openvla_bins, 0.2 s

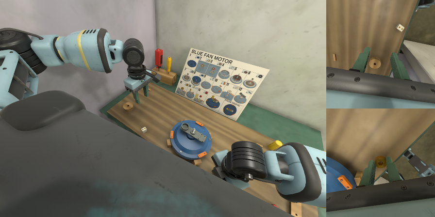R 213 263 455, 0 64 77, 27 74 -62, 25. L -99 -52 548, -1 65 76, -60 61 -52, 47. Base. Camera 576, 0 -64 -77

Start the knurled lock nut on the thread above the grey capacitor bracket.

121 101 119 127 113 110 51 128 128 128 128 128 128 109 128 128 128
